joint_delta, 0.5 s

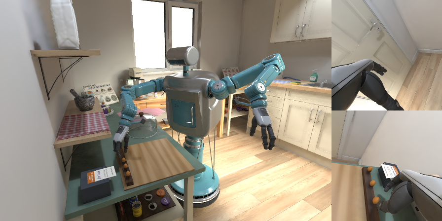R joints 101 12 -97 71 59 -57 55, 674 -15 97, 0 0 -100, 97 26 0, 18, tips 15 24 125, 16 70 125, 6 43 74. L joints 56 131 -54 134 71 -49 73, 349 530 210, 0 0 -100, -73 -68 0, 96, tips 15 12 123, 21 -106 124, 4 -106 125. Torso joints 177. Base. Camera 1103 659 556, -72 -63 -30, -65 76 -2

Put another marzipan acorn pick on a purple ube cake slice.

R459487490472465527507494t500506500i500496500m500500500 B500500500
